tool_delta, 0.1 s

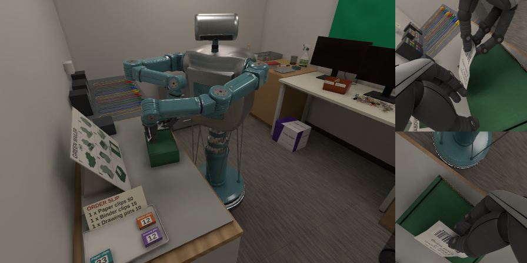R -187 523 903, -75 60 -27, 59 80 13, 0, tips 15 39 124, 22 49 125, 4 50 125. L -217 543 804, 0 100 1, 47 0 -88, 36, tips 15 -21 124, 21 -72 125, 4 -73 125. Base. Camera 1493, -1 54 84, 100 1 0

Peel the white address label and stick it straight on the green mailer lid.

R500513508498500501500t502517493i498490496m500495498 L501487501500500500499t500500501i500500500m500500500 B500500500
